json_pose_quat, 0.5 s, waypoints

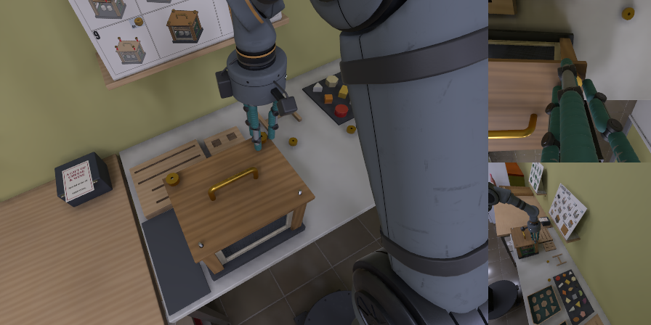R 530 100 213, 0 0 -100, 72 -69 0, 34. Base. Camera 192 273 670, 53 -19 -82, -46 -89 -9
{"arm": {"position": [0.530, 0.100, 0.213], "rotation": [0.001, -0.919, -0.394, 0.002], "gripper": 0.034}, "base": [0.000, 0.000, 0.000]}

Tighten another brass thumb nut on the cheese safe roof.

{"arm": {"rotation": [0.002, -0.555, -0.832, 0.002]}}
